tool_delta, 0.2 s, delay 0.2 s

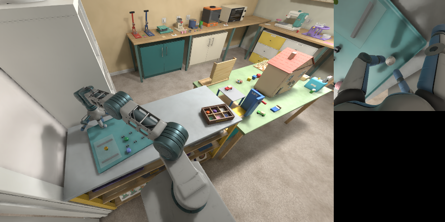R -447 711 512, 1 100 0, -48 0 88, 37, tips 0 -28 158, 124 0 138, 0 28 158, -124 0 138. Base. Head -25 49. Camera 1565, 0 75 66, 100 0 0

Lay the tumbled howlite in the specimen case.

R503503523500501502482t500510500i501500499m500491500r500500500
